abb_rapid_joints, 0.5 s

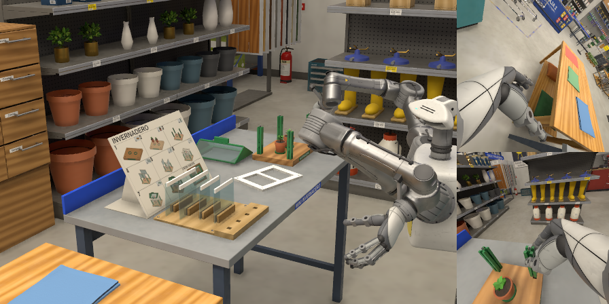R joints 101 101 -84 103 -122 96 -43, 573 -588 153, 62 -20 -76, -29 -96 1, 5, tips 16 35 133, 17 64 135, 7 49 67, -11 46 60. L joints 119 35 78 143 -74 -102 -16, 283 544 157, 93 3 -36, 19 -88 43, 104, tips 9 10 133, 25 -112 135, 6 -113 135, -11 -113 131. Torso joints 441. Base. Camera 170 1956 865, 28 -91 -32, -96 -29 -1
T_ROB_R: MoveAbsJ [101.4,100.7,-84.2,103.5,-122.2,96.3,-42.9], vmax, fine, tool0;
T_ROB_R: g_MoveTo 4.7;
T_ROB_R: Set_thumb [16.1,35.4,133.3];
T_ROB_R: Set_index [16.9,64.0,135.3];
T_ROB_R: Set_middle [7.2,48.6,67.4];
T_ROB_R: Set_ring [-10.8,46.4,59.9];
T_ROB_L: MoveAbsJ [119.1,35.4,78.1,142.6,-74.1,-101.9,-16.4], vmax, fine, tool0;
T_ROB_L: g_MoveTo 103.7;
T_ROB_L: Set_thumb [8.8,9.9,133.1];
T_ROB_L: Set_index [24.9,-112.5,134.8];
T_ROB_L: Set_middle [6.5,-112.5,135.3];
T_ROB_L: Set_ring [-11.4,-113.2,131.3];
Set_torso [440.5];
Set_base [0.0,0.0,0.0];

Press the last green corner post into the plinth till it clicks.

T_ROB_R: MoveAbsJ [100.7,100.5,-84.5,103.5,-122.4,95.9,-42.7], vmax, fine, tool0;
T_ROB_R: g_MoveTo 0.0;
T_ROB_R: Set_thumb [22.0,70.9,116.4];
T_ROB_R: Set_index [24.6,28.5,117.0];
T_ROB_R: Set_middle [7.2,48.6,67.9];
T_ROB_R: Set_ring [-10.7,46.2,60.1];
Set_base [0.1,-0.1,0.0];
